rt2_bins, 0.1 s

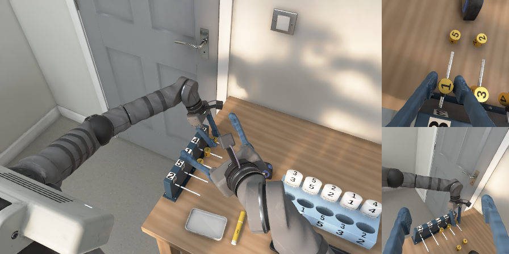R 433 38 1243, 38 87 -32, 89 -24 39, 124. L 694 255 834, 17 -42 -89, -93 -37 0, 28. Camera 70 -293 1822, 46 50 -74, 71 -70 -3

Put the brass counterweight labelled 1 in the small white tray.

0 128 128 128 128 128 128 0 128 128 128 128 128 128 255
